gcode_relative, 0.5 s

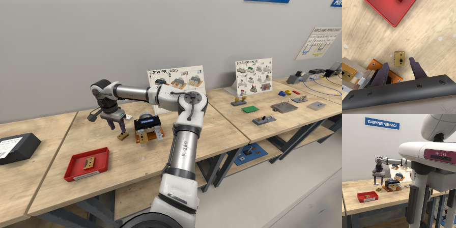R 747 57 958, 0 1 -100, 65 76 1, 56. Base. Camera 249 -33 1385, 73 -31 -61, -39 -92 0

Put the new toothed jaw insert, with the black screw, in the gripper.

G91 G1 X6.2 Y-7.4 Z-24.9 A0.1 B0.1 C-11.4 S55.6
